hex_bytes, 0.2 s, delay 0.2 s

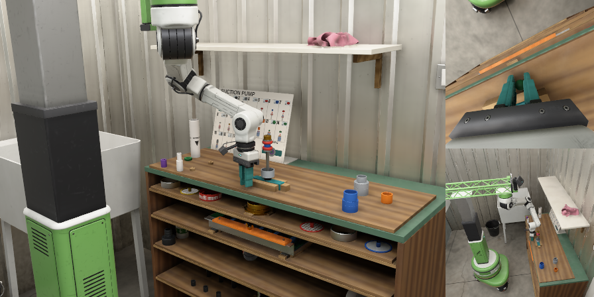R 68 573 1655, 0 100 0, -54 0 84, 20. Base. Camera 607, -1 26 97, 100 3 0

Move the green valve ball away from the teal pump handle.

7DB94B758800800800FFF800800800
